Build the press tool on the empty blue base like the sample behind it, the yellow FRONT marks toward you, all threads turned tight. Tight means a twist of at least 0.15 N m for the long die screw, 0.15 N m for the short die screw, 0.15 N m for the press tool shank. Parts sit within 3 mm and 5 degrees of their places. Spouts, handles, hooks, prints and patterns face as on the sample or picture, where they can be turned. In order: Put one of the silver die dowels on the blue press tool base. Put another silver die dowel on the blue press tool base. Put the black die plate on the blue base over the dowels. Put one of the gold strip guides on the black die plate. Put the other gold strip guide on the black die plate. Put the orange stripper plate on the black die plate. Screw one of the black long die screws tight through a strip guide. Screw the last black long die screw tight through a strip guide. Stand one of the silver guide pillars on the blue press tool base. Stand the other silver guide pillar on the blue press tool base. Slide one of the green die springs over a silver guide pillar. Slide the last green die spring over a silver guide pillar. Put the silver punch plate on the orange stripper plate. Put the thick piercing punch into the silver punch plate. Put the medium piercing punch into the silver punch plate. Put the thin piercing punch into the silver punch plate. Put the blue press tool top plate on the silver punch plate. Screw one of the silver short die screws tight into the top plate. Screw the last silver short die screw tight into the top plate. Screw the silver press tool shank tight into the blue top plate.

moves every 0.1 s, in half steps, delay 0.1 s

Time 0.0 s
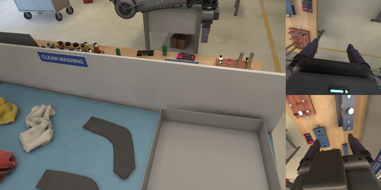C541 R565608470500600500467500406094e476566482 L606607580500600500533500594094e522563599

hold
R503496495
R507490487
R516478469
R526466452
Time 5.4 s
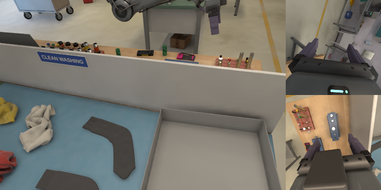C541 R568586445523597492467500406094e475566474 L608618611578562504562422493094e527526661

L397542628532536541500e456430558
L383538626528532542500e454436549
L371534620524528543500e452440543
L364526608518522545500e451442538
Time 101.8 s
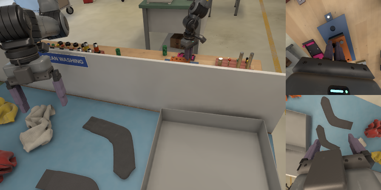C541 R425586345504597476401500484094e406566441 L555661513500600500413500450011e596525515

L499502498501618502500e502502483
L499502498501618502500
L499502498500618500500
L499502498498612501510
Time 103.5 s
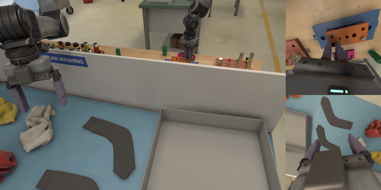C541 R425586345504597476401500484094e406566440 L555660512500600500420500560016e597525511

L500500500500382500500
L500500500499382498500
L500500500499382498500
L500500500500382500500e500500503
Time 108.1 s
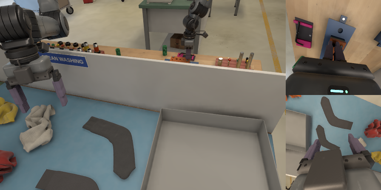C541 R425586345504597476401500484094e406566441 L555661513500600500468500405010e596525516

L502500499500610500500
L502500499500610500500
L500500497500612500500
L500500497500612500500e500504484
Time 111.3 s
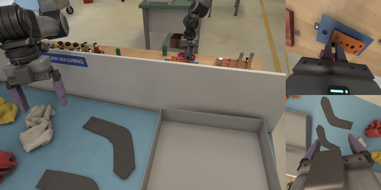C541 R425586345504597476401500484094e406566441 L555660513500600500400500501016e597525513

L501500502500382500500
L500500500500382500500
L500500500500382500500
L500500500500382500500
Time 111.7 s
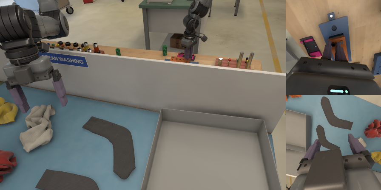C541 R425586345504597476401500484094e406566441 L555660513499600500437500422016e596524515

L500500500502384499500
L500500500502382499500
L500500500500382500500e500500503
L500500500500382500500
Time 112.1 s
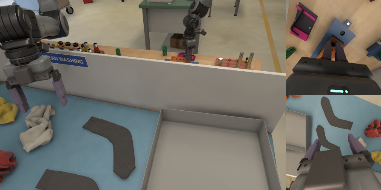C541 R425586345504597476401500484094e406566441 L555660512500600500521500402016e596524517

L502500499500382500500
L498500501500382500500
L500500500500382500500
L500500500500382500500
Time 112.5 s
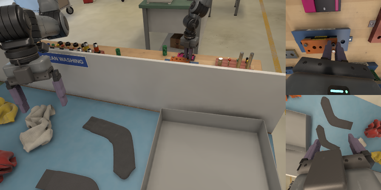C541 R425586345504597476401500484094e406566441 L555660513500600500590500456016e596524519

L500502500500382500500
L500502500500382500500
L500502500500388500484
L500502500500416500500
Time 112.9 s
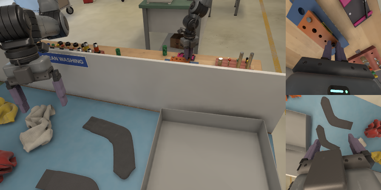C541 R425586345504597476401500484094e406566441 L555661513500600500590500543016e595524521

L500502500500448500500
L499502498500476500500
L499502498500494500500
hold
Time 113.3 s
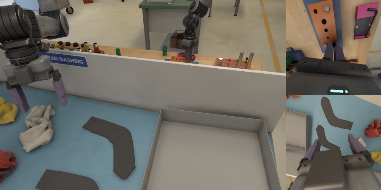C541 R425586345504597476401500484094e406566441 L555661513500600500563500578011e594524523

L499502498500500500500
hold
hold
L499502498500518500500e503502490
L499502498500538500500
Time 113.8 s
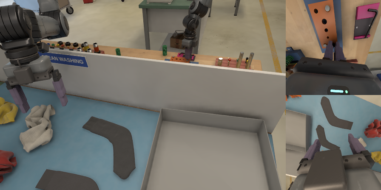C541 R425586345504597476401500484094e406566441 L555661513500600500564500577010e594525523

L499502498500570500500
L499502498500596500500
L499502498500608500500
L499502498500610500500
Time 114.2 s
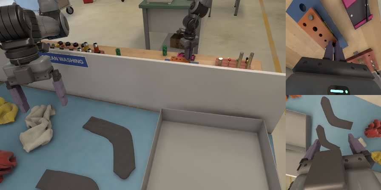C541 R425586345504597476401500484094e406566441 L555661513500600500595500531010e595525521

L499502498500610500500
L500502500500610500500
L500502500500612500500
L500502500500612500500
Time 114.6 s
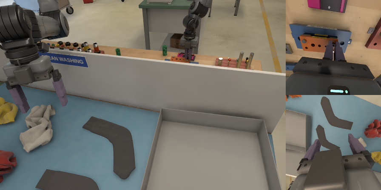C541 R425586345504597476401500484094e406566441 L555661513500600500587500451010e595525519

L500502500500610500500
L500502500500610500500
L500502500500612500500
L499502498500612500500e502502483
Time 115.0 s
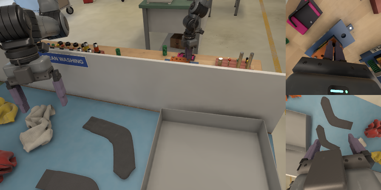C541 R425586345504597476401500484094e406566441 L555661513500600500523500403010e596525517

L499502498500610500500
L499502498500610500500
L499502498500610500500
L499502498500608500500
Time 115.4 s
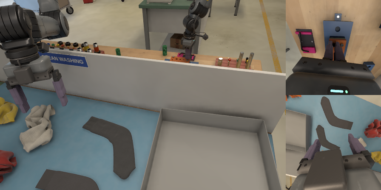C541 R425586345504597476401500484094e406566441 L555661513500600500443500418010e596525515

L499502498500608500500
L499502498500610500500
L499502498500610500500
L499502498500610500500
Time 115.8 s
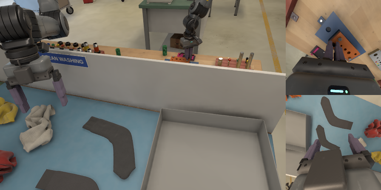C541 R425586345504597476401500484094e406566441 L555661513500600500401500485010e596525513

L499502498500610500500
L499502498500608500500
L499502498500608500500
L499502498500604500510e500504484
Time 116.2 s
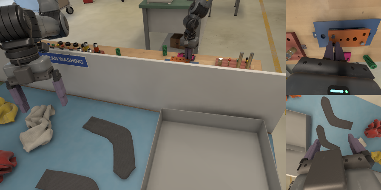C541 R425586345504597476401500484094e406566441 L555661513500600500422500563010e596525511

L499502498500580500506
L499502498500550500500
L499502498500524500500
hold
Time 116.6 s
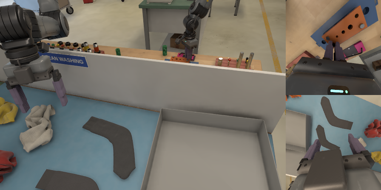C541 R425586345504597476401500484094e406566441 L555661513500600500464500593014e597525509

hold
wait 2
L499498498500484500500
L499494498500462500500
L500494500500428500500
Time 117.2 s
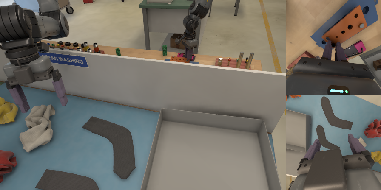C541 R425586345504597476401500484094e406566441 L555661513500600500461500592016e597526509

L501498502500398500500
L501500502500384500500
L500500500500382500500
L500500500500382500500
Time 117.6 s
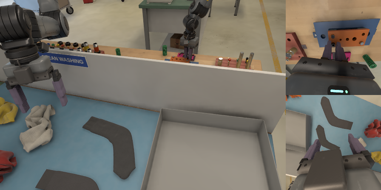C541 R425586345504597476401500484094e406566441 L555660513500600500411500545016e597525511

L500500500500382500500
L500500500500382500500
L500500500500384500500
L500500500500382500500e500500503
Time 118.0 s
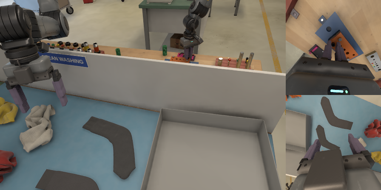C541 R425586345504597476401500484094e406566441 L555660512500600500409500458016e596524514

L500500500500382500500
L500500500500382500500
L501500502502382499500
L500500500502382499500
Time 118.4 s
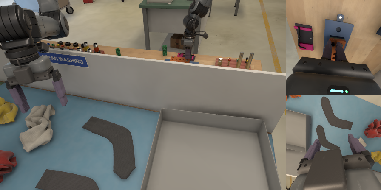C541 R425586345504597476401500484094e406566440 L555660513499600500475500403016e596524515

L499500498500382500500
L500500500500382500500
L500500500500382500500
L500500500500382500500
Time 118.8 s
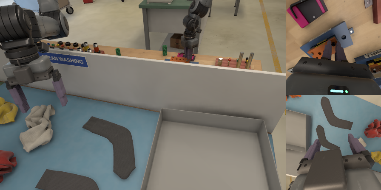C541 R425586345504597476401500484094e406566440 L555660513500600500560500420016e596524518

L500500500500382500500
L500500500500382500500e500500503
L500500500500382500500
L502502499500382500500
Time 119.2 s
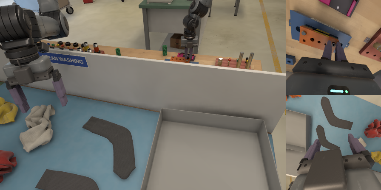C541 R425586345504597476401500484094e406566440 L555660513500600500600500498016e595524519

L500502503500388500500
L498504501500416500500
L500504500500448500484
L502504499500474500500
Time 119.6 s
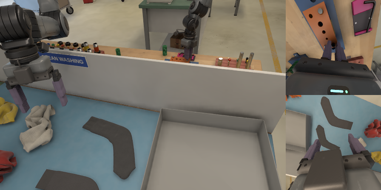C541 R425586345504597476401500484094e406566440 L555661513500600500572500570016e595525521

L500502500
hold
hold
hold
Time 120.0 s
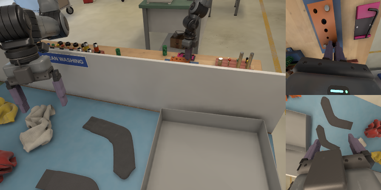C541 R425586345504597476401500484094e406566440 L556661513500600500563500577011e595525522

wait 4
L499500498
hold
hold
L499500498500516500500
L499500498500538500500
L499500498500572500500
